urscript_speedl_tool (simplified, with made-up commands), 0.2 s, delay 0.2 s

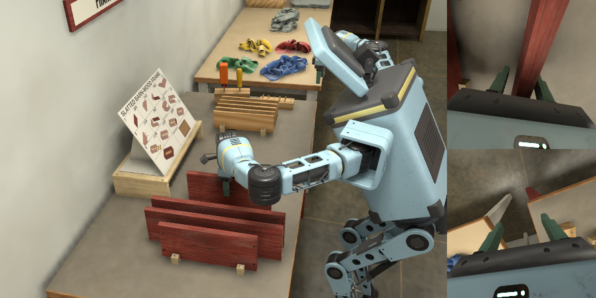R 477 989 2171, 0 100 0, -36 0 -93, 79. L -18 1031 1306, 0 100 0, 23 0 97, 50. Base. Camera 1117, -2 55 84, 100 3 0

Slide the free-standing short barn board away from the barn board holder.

right: speedl(in_tool([0.000, 0.000, 0.000, 0.00, 0.00, 0.00]), a=5)
right: rq_move(72)
left: speedl(in_tool([0.002, -0.001, 0.002, 0.00, 0.00, 0.00]), a=5)
left: rq_move(140)
set_base([0.000, 0.000, 0.00])
